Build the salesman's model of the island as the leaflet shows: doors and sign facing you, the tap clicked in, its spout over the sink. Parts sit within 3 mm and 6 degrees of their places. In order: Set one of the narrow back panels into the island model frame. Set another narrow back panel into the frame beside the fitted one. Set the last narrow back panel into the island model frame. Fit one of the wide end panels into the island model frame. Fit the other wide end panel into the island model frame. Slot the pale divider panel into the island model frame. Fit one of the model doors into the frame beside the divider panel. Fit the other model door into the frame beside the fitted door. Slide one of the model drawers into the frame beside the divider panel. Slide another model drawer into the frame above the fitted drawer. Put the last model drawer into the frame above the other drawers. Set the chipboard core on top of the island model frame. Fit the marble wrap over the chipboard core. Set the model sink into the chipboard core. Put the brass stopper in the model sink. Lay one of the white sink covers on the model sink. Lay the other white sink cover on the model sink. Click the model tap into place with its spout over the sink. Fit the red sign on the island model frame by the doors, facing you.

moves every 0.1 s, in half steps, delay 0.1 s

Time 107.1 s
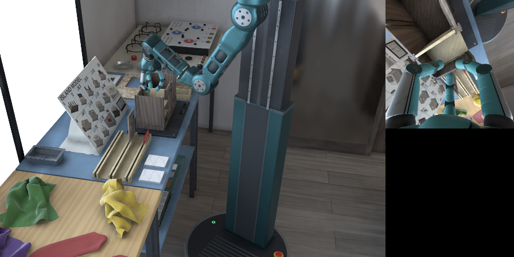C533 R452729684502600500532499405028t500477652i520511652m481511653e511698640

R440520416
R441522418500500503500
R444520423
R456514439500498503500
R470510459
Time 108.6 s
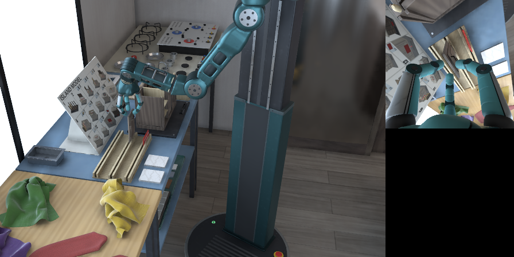C533 R432742656498600500534501406028t500477652i520511652m481511653e504696629

R500508500
hold
Rt500503500i498499500m503498500
Rt500505500i496498500m505497500
Rt500505500
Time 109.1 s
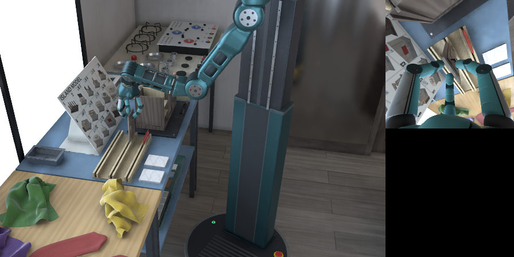C533 R432745656498600500534501406024t500480652i518511652m483510653e504696629

Rt500505500i496497500m505497500
Rt500505500i496497500m505497500
Rt500505500i496497500m505497499
Rt500505500i495497500m506497499
Rt500505500i500500499m501499500
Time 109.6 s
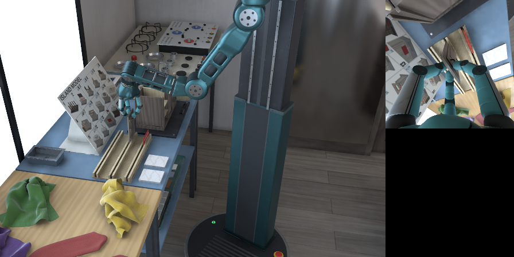C533 R432745656498600500534501406012t500487653i514508653m489506653e504696629

Rt500505500i500500499
Rt500506499m500500499
Ri498499499m502499499
Rt500510494i486492492m514492492
Rt500518488i474485483m525486482
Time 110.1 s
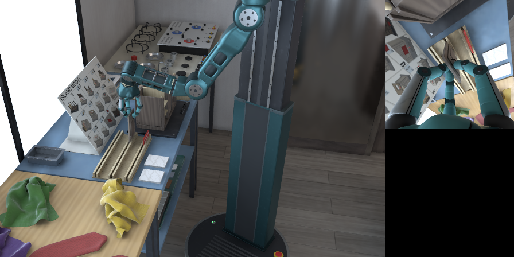C533 R432745656498600500534501406008t500492653i516509653m491505652e504696629

Rt500524483i467481474m530483474
Ri468481475
hold
Rt500522484m528484476
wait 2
R500478500
R501458501
R507450504
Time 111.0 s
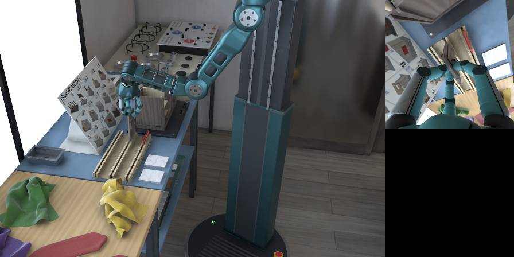C533 R432743656498600500533501406002t500494651i514508652m495503650e504696629

R520448509
R534436514500500497500
R545420520
R549412524
R552412524499500496500
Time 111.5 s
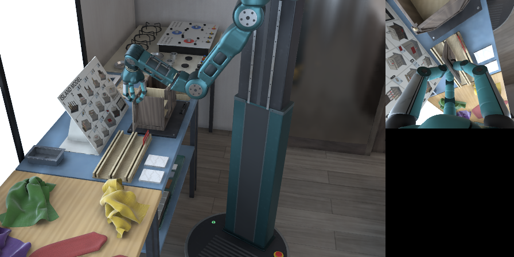C533 R439726659498600501534501406002t500494651i514508652m495503650e505696630

R552410524
R549414524499498496500
R537434520500488497500
R524456516500476497500
R515470513501472499500
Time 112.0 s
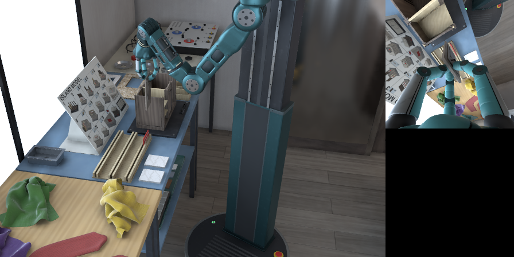C533 R452704665500600500537500407002t500494651i514508652m495503650e502694636

R511472517501478501500
R508464534507498504500
R508456554510516507500
R512460567508522506500
R519470574506522503500
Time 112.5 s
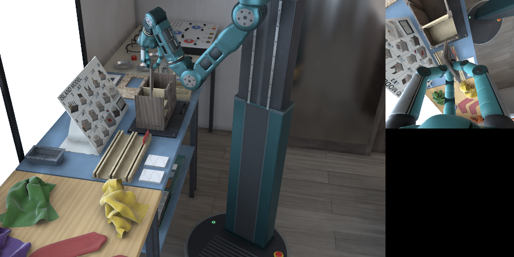C533 R455694673497600504545505411002t500494651i514508652m495503650e500691641

R531486577500516497500
R539502574494508494500
R541514567489504491500
R536518560489502491500
R527514552493502493500
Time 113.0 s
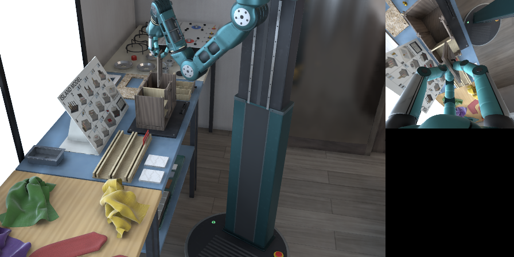C533 R463692693501600502534502406002t500494651i514508652m495503650e501688653

R517508551
R515508567500500497500
R521510586
R525510596
R524510595500500500500
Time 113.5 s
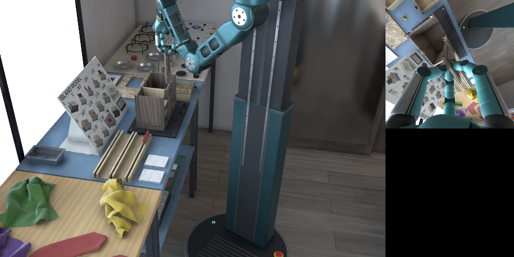C533 R469695711506600498533496406002t500494651i514508652m495503650e505685663

R518510575
R511506551501500499500
R506502523
R501500504
hold
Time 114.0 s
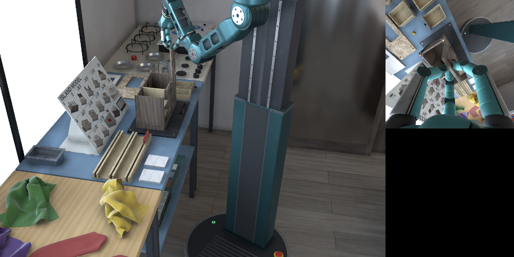C533 R473697729506600498533495406002t500494651i514508652m495503650e508680672

hold
hold
hold
hold
hold
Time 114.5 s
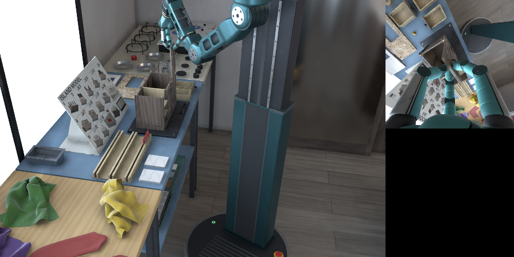C533 R474697728506600498533496406002t500494651i514508652m495503650e508680672

hold
R500504500500500506500
R501512499500500508500
R501518499
R500520500501500501500
